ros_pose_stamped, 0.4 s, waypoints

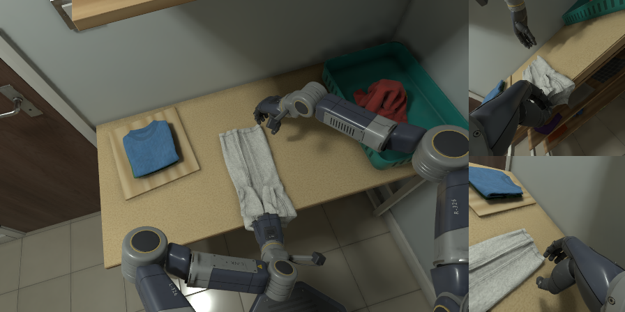R 690 -66 903, -4 8 -100, 89 45 0, 44, tips 15 17 124, 21 76 125, 4 76 125, -13 77 122, -28 79 109. L 389 11 813, 21 -3 -98, -97 13 -21, 0, tips 16 -47 121, 21 -58 125, 4 -55 124, -13 -52 122, -27 -54 109. Base. Camera 201 97 1687, 47 -4 -88, -25 -96 -9
right_pose: {position: {x: 0.6897, y: -0.0659, z: 0.9026}, orientation: {x: -0.522, y: -0.852, z: -0.023, w: 0.037}}
right_gripper: {position: 0.0439}
right_thumb: {thumb_x: 0.0147, thumb_y: 0.0174, thumb_z: 0.1243}
right_index: {index_x: 0.0215, index_y: 0.0763, index_z: 0.1252}
right_middle: {middle_x: 0.0042, middle_y: 0.0764, middle_z: 0.1250}
right_ring: {ring_x: -0.0127, ring_y: 0.0768, ring_z: 0.1218}
right_little: {little_x: -0.0276, little_y: 0.0785, little_z: 0.1094}
left_pose: {position: {x: 0.3890, y: 0.0115, z: 0.8129}, orientation: {x: -0.655, y: 0.749, z: -0.080, w: 0.070}}
left_gripper: {position: 0.0000}
left_thumb: {thumb_x: 0.0162, thumb_y: -0.0469, thumb_z: 0.1213}
left_index: {index_x: 0.0210, index_y: -0.0582, index_z: 0.1251}
left_middle: {middle_x: 0.0037, middle_y: -0.0553, middle_z: 0.1245}
left_ring: {ring_x: -0.0127, ring_y: -0.0524, ring_z: 0.1217}
left_little: {little_x: -0.0274, little_y: -0.0541, little_z: 0.1093}
base: {forward: 0.0000, left: 0.0000, turn_left: 0.000}

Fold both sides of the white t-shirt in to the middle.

right_pose: {position: {x: 0.6896, y: -0.0658, z: 0.9027}, orientation: {x: -0.522, y: -0.852, z: -0.023, w: 0.037}}
right_gripper: {position: 0.0441}
right_thumb: {thumb_x: 0.0148, thumb_y: 0.0171, thumb_z: 0.1243}
right_index: {index_x: 0.0214, index_y: 0.0764, index_z: 0.1251}
right_middle: {middle_x: 0.0042, middle_y: 0.0764, middle_z: 0.1249}
right_ring: {ring_x: -0.0126, ring_y: 0.0769, ring_z: 0.1218}
right_little: {little_x: -0.0273, little_y: 0.0791, little_z: 0.1093}
left_pose: {position: {x: 0.3835, y: 0.0114, z: 0.8132}, orientation: {x: -0.654, y: 0.749, z: -0.080, w: 0.070}}
left_gripper: {position: 0.0140}
left_thumb: {thumb_x: 0.0147, thumb_y: -0.0303, thumb_z: 0.1245}
left_index: {index_x: 0.0208, index_y: -0.0623, index_z: 0.1251}
left_middle: {middle_x: 0.0041, middle_y: -0.0618, middle_z: 0.1252}
left_ring: {ring_x: -0.0127, ring_y: -0.0621, ring_z: 0.1217}
left_little: {little_x: -0.0274, little_y: -0.0632, little_z: 0.1093}
